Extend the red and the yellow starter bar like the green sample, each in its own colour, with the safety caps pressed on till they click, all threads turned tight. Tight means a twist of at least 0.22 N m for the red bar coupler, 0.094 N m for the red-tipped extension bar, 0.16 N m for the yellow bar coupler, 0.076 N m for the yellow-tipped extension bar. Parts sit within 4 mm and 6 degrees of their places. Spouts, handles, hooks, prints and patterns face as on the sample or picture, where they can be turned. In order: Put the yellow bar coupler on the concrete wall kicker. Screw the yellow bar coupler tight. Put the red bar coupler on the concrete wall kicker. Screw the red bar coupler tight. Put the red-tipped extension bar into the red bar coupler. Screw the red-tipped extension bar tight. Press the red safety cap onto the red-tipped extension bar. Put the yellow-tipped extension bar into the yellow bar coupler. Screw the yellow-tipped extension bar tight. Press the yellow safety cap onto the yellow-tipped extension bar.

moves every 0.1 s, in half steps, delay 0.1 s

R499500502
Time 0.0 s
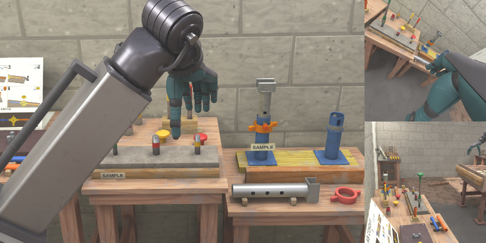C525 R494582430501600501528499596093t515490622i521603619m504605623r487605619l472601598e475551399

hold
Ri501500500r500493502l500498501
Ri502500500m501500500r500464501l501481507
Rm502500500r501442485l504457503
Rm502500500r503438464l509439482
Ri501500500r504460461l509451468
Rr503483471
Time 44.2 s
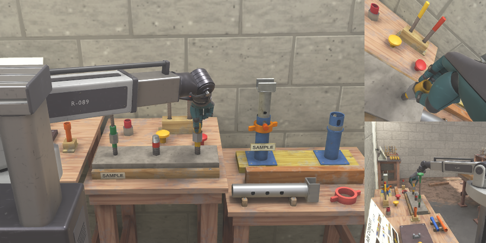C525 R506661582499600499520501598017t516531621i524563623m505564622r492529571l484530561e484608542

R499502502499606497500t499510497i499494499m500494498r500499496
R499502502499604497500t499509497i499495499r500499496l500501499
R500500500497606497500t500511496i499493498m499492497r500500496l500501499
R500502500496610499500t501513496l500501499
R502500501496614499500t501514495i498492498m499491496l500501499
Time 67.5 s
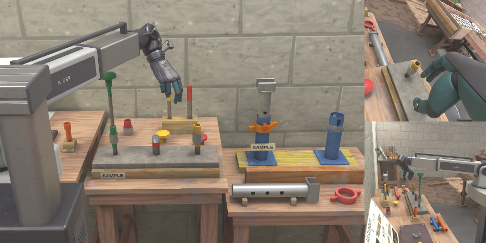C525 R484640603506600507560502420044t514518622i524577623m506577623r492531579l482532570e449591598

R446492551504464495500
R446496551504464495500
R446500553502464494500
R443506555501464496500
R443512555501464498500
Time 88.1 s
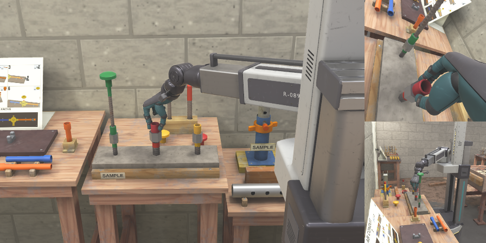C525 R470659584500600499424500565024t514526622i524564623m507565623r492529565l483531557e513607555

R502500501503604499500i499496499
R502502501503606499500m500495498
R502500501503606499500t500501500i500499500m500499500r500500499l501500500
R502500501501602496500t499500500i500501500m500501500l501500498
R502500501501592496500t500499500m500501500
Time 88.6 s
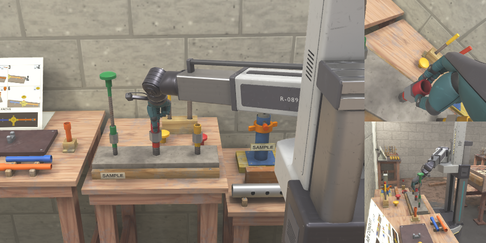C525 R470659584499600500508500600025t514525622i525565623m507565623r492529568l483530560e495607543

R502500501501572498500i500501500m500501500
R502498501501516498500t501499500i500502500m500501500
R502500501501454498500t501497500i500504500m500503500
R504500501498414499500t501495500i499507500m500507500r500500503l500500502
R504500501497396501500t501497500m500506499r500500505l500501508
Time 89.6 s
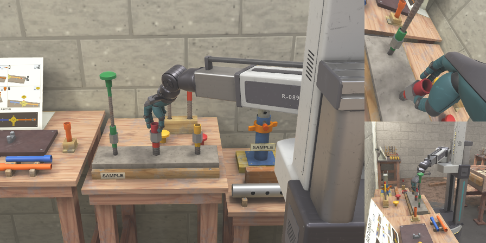C525 R470660583501600500424501565035t515523622i524573623m507573623r492530575l482531566e512607552

R501498503497390503500t500501500r499501503l500501505
R501498504497388503500t500504500i500497500m500496500
R501496504497390503500i500495500
R501496503497400503500t500504500i500497500m500496500
R501498503497418503500t500504500i500498500m500496500
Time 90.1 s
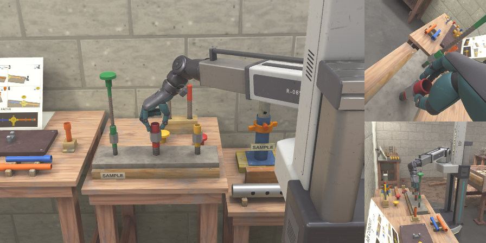C525 R470660584501600501401501483029t515526622i524570622m507569623r491531579l482532570e514607571

R501498503497476501500i500498500
R501498503498540499500t500499500m500501500
R502500501500582500500
R502500501500602500500i500498501
R502500501500610500500t501514496i499496499m499492498r500500498l500500499
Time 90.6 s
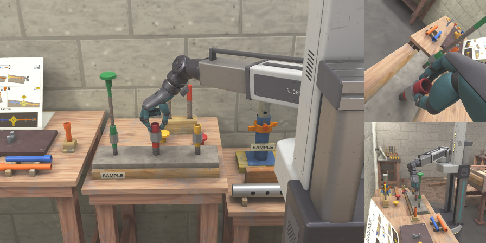C525 R470660584500600500400500499028t515526622i524568623m507569623r491531579l482532570e514607572

R502500501502612501500t503529489i498488497m499484495r500499496l501500497
R501498503504610499500t505536483i497483495m499480492l501499496
R499498502504606499500t504530486i498485496m499483493r500499496l502499496
R499498502503608499500t503528488i498486496m499484494r500499496l502499496
R501498504503610499500t502523491i498489497m500488495l501500497
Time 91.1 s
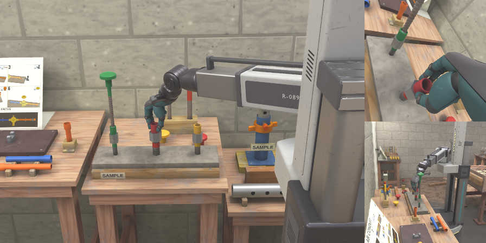C525 R470660583500600499453501588021t516530621i524566623m505566623r491530574l483531565e506607546

R501498504503612499500t501510497i499495499m501495498r500500499l500500501
R501498504503612499500t500500499i500501500m501500500r500501502l499500502
R501496504503602497500t500500499m500501500
R501496503503586497500t500500499i500501500m500501500l500501502
R501498503501530498500t501501500i500501500m500501500
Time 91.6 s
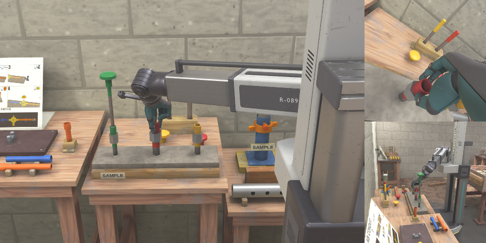C525 R470660583500600500535500594026t515527621i524568623m506567623r491530575l483531565e487608543

R501498503501466498500t501500500i500503500m500502500
R503500503498420499500t501498500i500504500m500504500
R503500503498400499500t501498500i500502500
R502500501499390502500
R502500501499388502500
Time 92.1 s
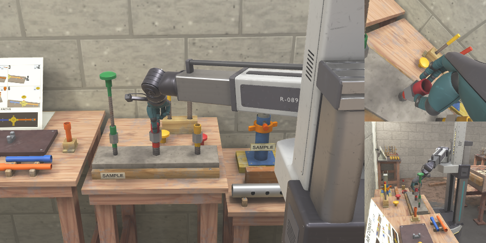C525 R470660583501600500478500597032t516525621i524571623m506572623r491531576l483531566e500607544

R501498503499390502500t499499500r500500501l500500502
R501498503499394504500i499501500
R503498503497392503500t499499500m500501500r500500502l499501502
R503498503497390503500m500499500r500501501l499501504
R501498504499388504500t500504500i500497500m500496500
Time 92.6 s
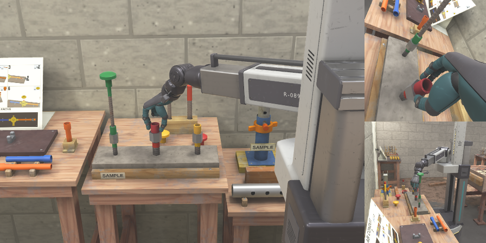C525 R470660583501600500410501544033t515524622i524572623m506572623r491531577l482532568e513607555

R499498504499388504500m500495500
R499498504497398503500m500495500
R501498503496412501500t500500501i500497500
R501498503497462501500t499498500m500499500
R501498503497528501500i500497500
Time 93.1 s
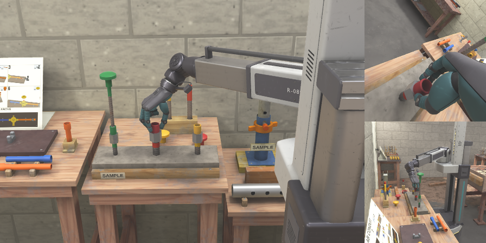C525 R470660584500600501408500460026t516526622i524568623m506567623r491532578l481532571e511608578

R502500501498576499500t500511497i499497499m500494498r500499499l501500499
R502500501501600498500t503526491i498490498m500487495r500499496l501499497
R502500501503608499500t505536483i498484495m499481491l502499496
R502500501502610501500t504532485m499482492r500499496l502499496
R501498503502610501500t503529488r500499496l502500496
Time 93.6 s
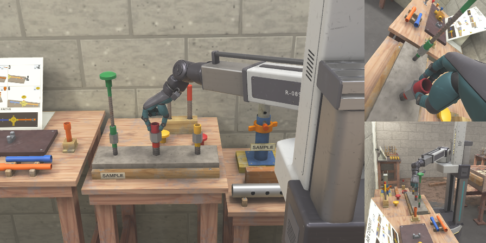C525 R470660583501600500406501535021t515530621i524566622m506566623r491531575l482531567e515607563

R499498502503608499500t502526489i498486496m500484493r500499496l502500496
R499498502503608499500t502523491i498488497m500486495r500499496l501499496
R501498503503608499500t502519493i498492498m500489496l501500497
R501498503503610499500t501510497i499496499m500494498r500500499l500500499
R501498503503612497500t501500500i500499500m499500500r500501502l500501502
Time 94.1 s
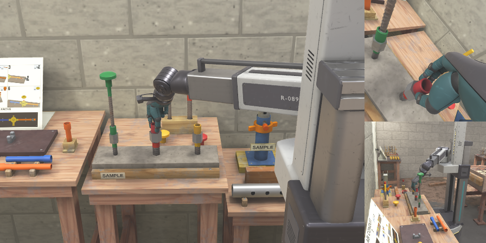C525 R470660583499600499477501597022t515529621i524566622m506566623r492529571l484530561e503607545

R501498503503604497500t500499500i501500500
R501498503501592496500i500501500m500501500
R501498503501564498500l500500501
R501498503501530498500t500500499i499502500m500502500
Rt501496499i500505500m500504499l500500501
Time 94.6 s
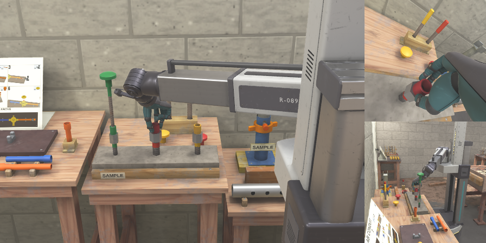C525 R470660583499600501551500586026t514526622i525568622m506567623r492530573l483531563e481608545

Rt501495500i500506501m500504500r500500502l500500504
Ri500504500m500503500r500501503
Rt500499501m500502500l500500504
R501500503498492499500i499499500r500501502
R501500503498464499500l500501502
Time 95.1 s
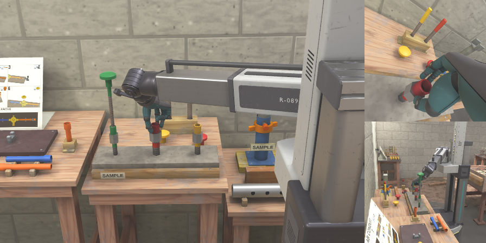C525 R470660583500600501551499586036t515522622i524573623m506572623r492531576l483531567e480608545

R502500501500434500500l500501502
R504500501499410502500
R504500501499396502500l499501502
R502498501499388502500
R502498501499388502500
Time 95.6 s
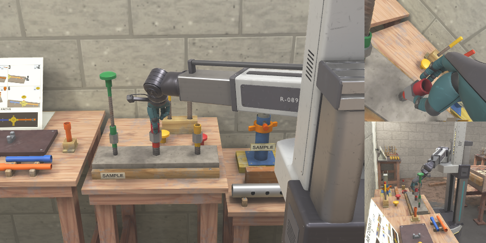C525 R470660583501600500482500598035t515522622i524572623m506572623r492532578l482532569e496608543

R503498503499392502500
R503498503499394504500
R501498503497392503500
R501498503497390503500t500502500i500497500m500499500
R501498503499388504500t500506500i500494500m500496500
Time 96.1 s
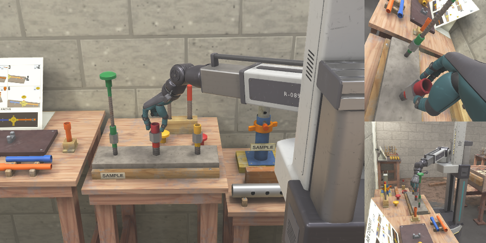C525 R470660583501600500408501539035t515522622i524572623m506572623r492532578l482532570e514607557

R501498503499390504500i500494500
R501498504497400503500t500505500m500496500
R501498504495422502500t500501500
R501498503497482501500t501512496i499492498m500495498r500499498l501500499
R502498501498544499500t501524491i498486497m500490496r500499496l501499496
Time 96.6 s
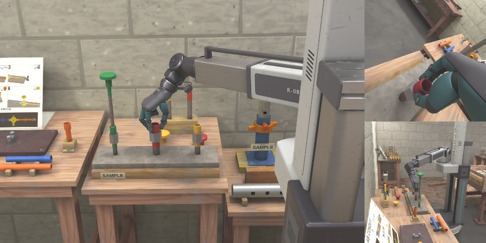C525 R470660584500600500408500460026t516527622i524567623m506568623r492532578l482532570e511608579

R502500501500586500500t501526489i498485496m500489496l502499496
R502500501500604500500t502524491r500499496l502499496
R502498501500610500500t503522492i498487497m499491497r500499496l502500496
R501500503503610499500t503520493i498488497m499492497r500499496l501500496
R501500503503608499500t503517494i498489498m500493498r500499496l501499496
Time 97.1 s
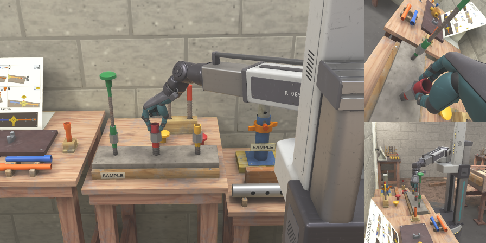C525 R470660583500600499413501550022t515529622i524566623m506566622r492530572l483531563e514608557

R501498503503606499500t502513495i498491498m500495498r500499496l501499496
R501500503503608499500t502512496i499492498m500496499r500499496
R501500503503610499500t502509497i499494498m500497499
R501498503503610497500t501504499i500498500m500499500r500501500l500500501
R501498503503610497500t500501500i500501500m500501500r500501502l500500502
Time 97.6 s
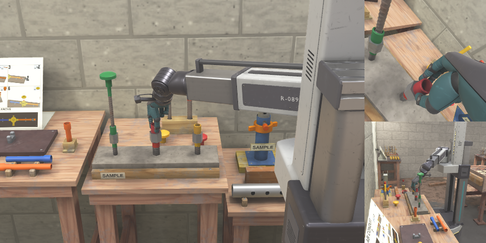C525 R470660583499600500493500600023t515528622i524566623m506567622r492529568l484530559e497608543

R501498503501600496500t499500500
R503498503501582496500t500500499i500501500m500501500
R501498503501524498500t501500500i500502500m500501500
R501498503499460497500t501498500i499503500m500503500
R504500501497418497500t502496500i499506500m500506500r500500502l500500502
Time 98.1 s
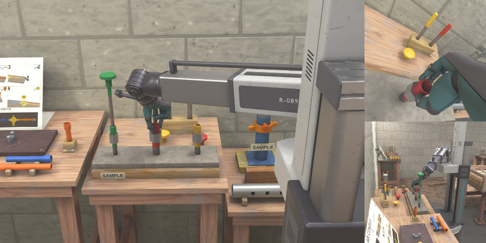C525 R469660584499600501538499593027t514526622i525568623m506568622r492530570l483530561e483608544

R504500501498398499500t501495500m500505500r499500504
R502500501497390501500t500498500i500503500m500502501r499500505l499502506
R504500501499388502500r499501505l499502507
R503500503499390502500m500499500l499502507
R503500503499392502500i500499500r500501502l500501504
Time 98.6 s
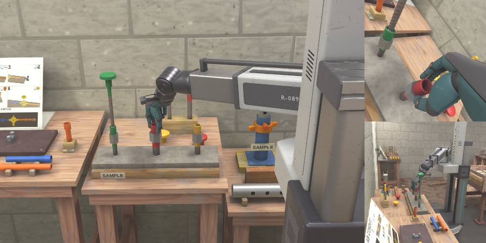C525 R470660583501600500448500585036t515522622i524573623m506573623r491530576l482531567e505608545

R501500503497392501500r500501501
R501500503497390503500t500501500i500496500m500499500l500501502
R501498504497388503500t500505500i500493500m500496500
R501498504497388503500
R501498503497398503500t500505500m500496500
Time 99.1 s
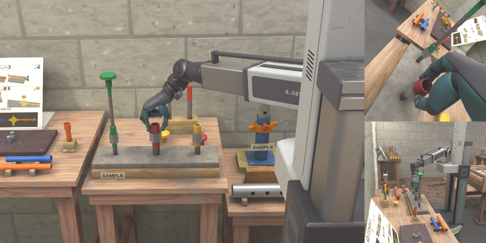C525 R470660583501600501400501504029t515525622i524568623m506570623r491532578l482532570e515608565

R501498503497414503500t500502499i500495499m500499500
R501498503497468501500t501513496i499489498m500494498r500499497l501499498
R501498503498532499500t502523491i498485496m500490496r500499496l501499496
R502498501498580499500t502524491m500490496r500499496l502499496
R501498503500600500500t502521492r500499496l502499496
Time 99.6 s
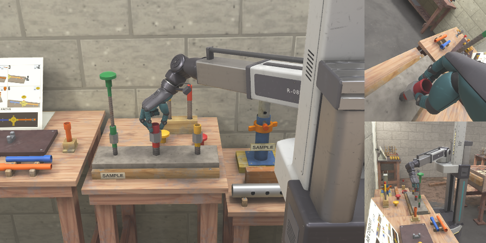C525 R470660583500600500402500479022t515529621i524565623m506566622r491531576l482532568e512608577

R501498503502608501500t503522492i497485497r500499496l502500496
R502498501503610499500t503520493i498486497m500492497r500499496l501499496
R502498501503608499500t502519494i498487497m500493498r500499496l501499496
R501500503502606501500t502516495i498488497m500494498r500499496l500499496
R501498503502608501500t502512496i497491498m500496499r500499496
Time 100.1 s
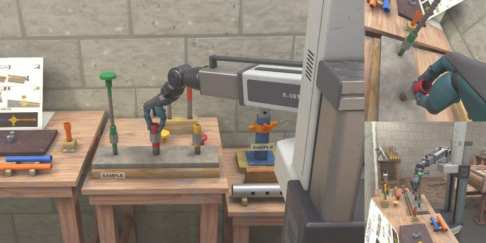C525 R470660583500600500435500576022t514528622i525564623m506566622r492529571l484530560e510608550

R503498503503610499500t502509497i498493498m500497499
R503498503503612499500t501504499i499497500m500499500r500500499l500500501
R503498503501612498500t499500500i501500500m500500499r500501502
R501498503501604498500t499500500m500501500
R501498503501588496500i500501500
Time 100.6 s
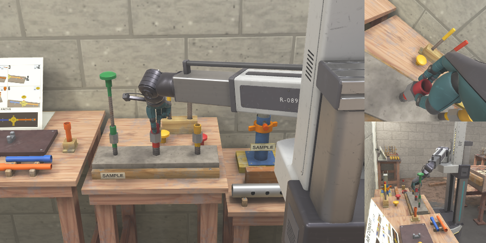C525 R470660584499600501527500596025t513526622i525565623m506567622r492529570l483530560e488608543

R502498501499536497500t501500499m500501500
R502500501499472497500t501499500i500502500m500502500
R504500501498424499500t502495500i500506500m500506500r500500501l500500502
R504500501498400499500i499507500r500501503l499501504
R502502501498390499500t501498500i499506500m500503501
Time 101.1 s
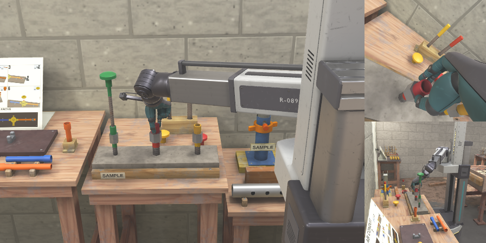C525 R470660584500600501510499600032t514523622i525570624m506571622r492530571l483530561e489608543

R502502501497388501500i499502499r500501503l499502506
R502500501497390501500r499501504l500502507
R503498503497392503500r499501504
R503500503497392503500l500501502
R501500504499390504500m500499500r500500501l500500502
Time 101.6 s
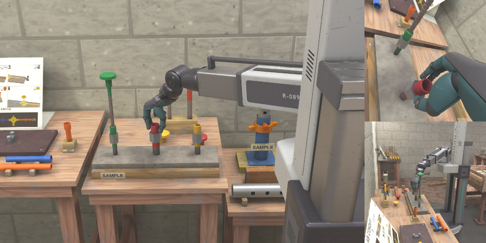C525 R470660583501600500422501563036t515522622i524573623m507573623r491532578l482532569e511608551

R501498503499390504500t500504500i500496500m500496500
R501498503497388503500t500505500m500495500
R501498503497394503500i500496500m500495500
R501496504497408503500t500504500i500496500m500496500
R499496502496436501500t500499500i500499500m500499500
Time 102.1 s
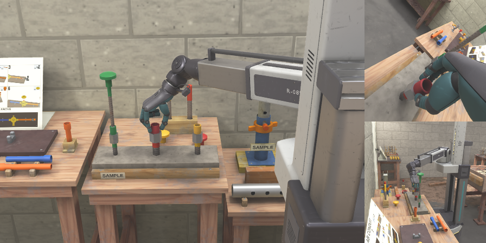C525 R470660584500600502406500465026t515527622i524568623m506567623r491532579l482532570e511608578

R501498503496470501500t501514496i499493499m500492497r500499497l501500499
R502498501t503527489i498487497m499486494r500499496l502499496
Rt501519493i499492498m499491496r500499496
Rt501518493i499492498m500490496r500499496l502499496
R502498501500520500500r500499496l501499496
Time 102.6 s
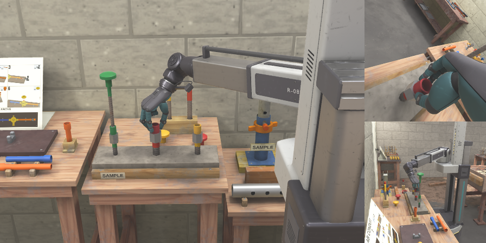C525 R470660584500600500412500453022t516529621i524566623m506566622r491531576l483531566e509608582

R502498501500552500500t501515495i499494498m500492497r500499496l501499496
R502498501500580500500r500499496l501499496
R502498501503600499500t502517494i498493498r500499496l501500497
R502498501503608499500t502520493i498491498m500489496r500499496
R502498501502610501500t503524490i498488497m500487494r500499496l500501498
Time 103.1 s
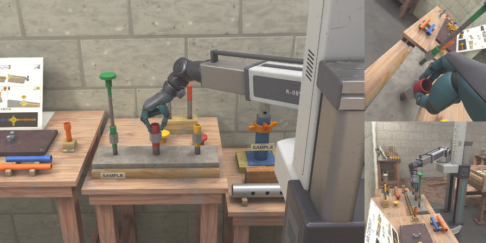C525 R470661583501600500401501513022t515529621i524566622m506566623r492529570l484530560e515608569

R501500503502610501500t503525490r500499496
R499500502503608499500t503526489i498486497m499485494r500500496l500501498
R499498502503608499500t503525490r500500496
R501498503504610499500
R501498503504612499500t501513496i499494499m500493498r500500499
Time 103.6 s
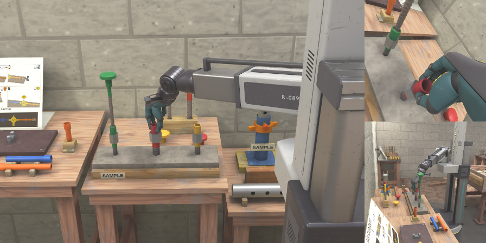C525 R470661583500600499465501594022t515529621i524566623m506565622r492528566l483531557e503608545

R501498503503612497500t500501500i500500499m501500500r500500501l500500501
R501498503501604496500t500499500i500501500m501501500
R501498503501592498500r500500501
Rt501500499i500501500m500501499
R501498503501484498500t501500499i500501499m500501499
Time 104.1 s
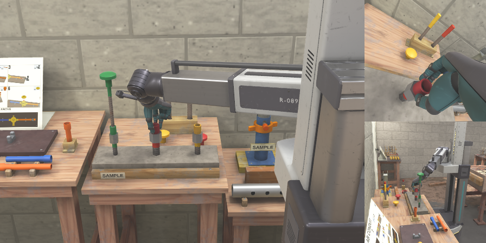C525 R470661583499600500543500590026t514527622i524567623m507568623r492528567l483531558e484608544

R503498503501432498500t501498500i500503500m500503500
R504500501500404500500t501498500m500503500
R504500501498392499500t500498500i500501500
R503500503497388501500i500499500r500500501l500500502
R501500503499390502500t499498500i500501500m500501500r500501505
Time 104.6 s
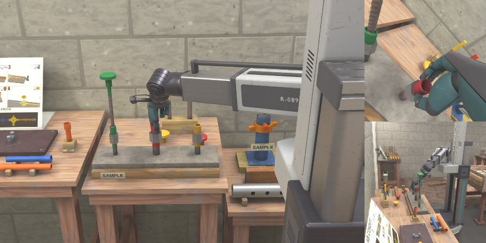C525 R470661583501600500474501597031t516524621i524570622m507571622r492528567l483531558e498608543

R501500503499392504500r500501506l500499506
R501498503499392504500i500502501r499502508l500501509
R501498503499390504500t500500501l500501509
R501498503497390503500t500502500i500499500m500498500r500502504l499502507
R501498503497388503500t500504501i500495500m500496501r500501502
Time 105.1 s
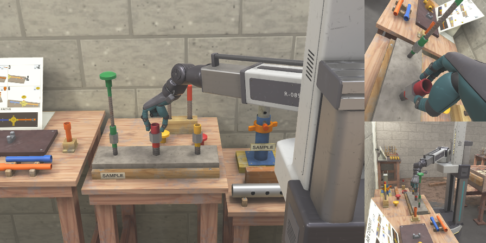C525 R470661583501600501402501522033t515523622i524571623m507571622r491531577l483531568e515608563

R501498504497394503500t500505500i500494499
R501498504497406503500t500504500i500495500m500496500
R501498503497444501500m500498499
R501498503497508501500t501512497i499493499m499494498r500499497l501500499
R502500501498564499500t501523492i498488497m499490496r500499496l501499496
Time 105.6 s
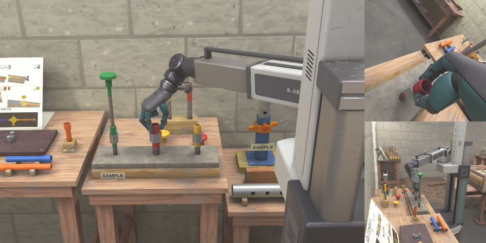C525 R470661584500600501408500462026t516526622i524566623m507567623r491531578l482532570e510608579

R502500501500594500500t502525490i498487496m499489495r500499496l502499496
R502500501500606500500t503523492i498487497m500489497r500499496l502499496
R501500503502610501500t503520493i498488497m500490497r500499496l502500496
R501500503503610499500t503519493m500491497r500499496l501499496
R501500503503608499500t503516494i498490497m500492497r500499496l501499496
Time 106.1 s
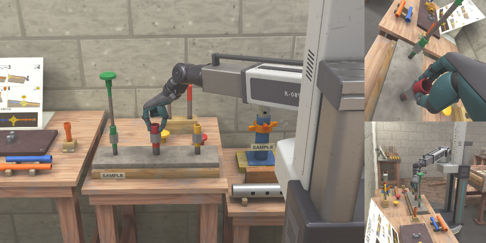C525 R470661583500600500412500547022t514529622i524565623m506566623r492530573l484531563e515608560

R501500503503608499500t502512496i498492498m500494498r500499496l500499496
R501500503503610499500t502511497i499493499m500495499r500499496
R501498503503610499500t501507498i499496499m500497499r500500498l500500499
R501498503503612497500t500501500i500499500m500499500r500500502l500500502
R501498503501608496500t500500499i500500499m500500499
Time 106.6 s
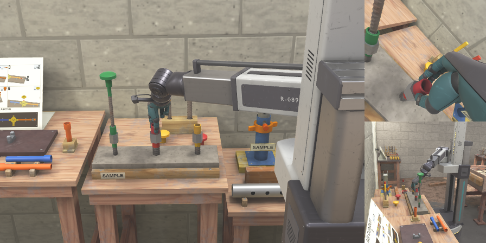C525 R470661583499600500491500600023t515528622i524566623m506566623r492529569l484530559e500608544

R501498503501596496500t500500499i500501500m500501500
R502498501501560498500i500501500
R502498501501496498500t501500500i500502500m500502500
R503500503499440497500t501497500i500504500m500504500
R503500503498408499500t501495501i500505500m500505500r500501502l500501504
